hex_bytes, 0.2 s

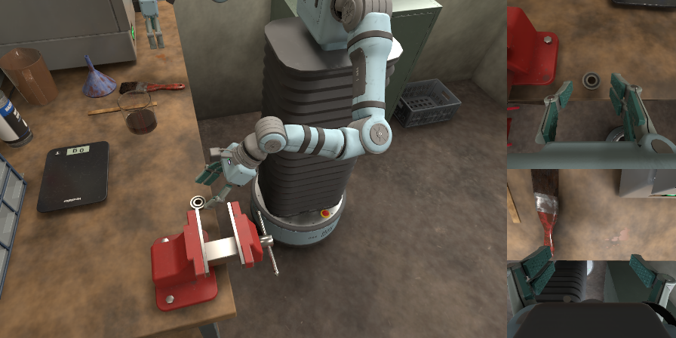R -327 585 1051, 0 100 0, -25 0 97, 120. L -102 658 456, -64 76 -11, -24 -6 97, 64. Camera 711, 1 78 63, 100 -2 0

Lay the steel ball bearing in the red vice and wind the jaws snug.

80080080080080080000080580B904800800800783
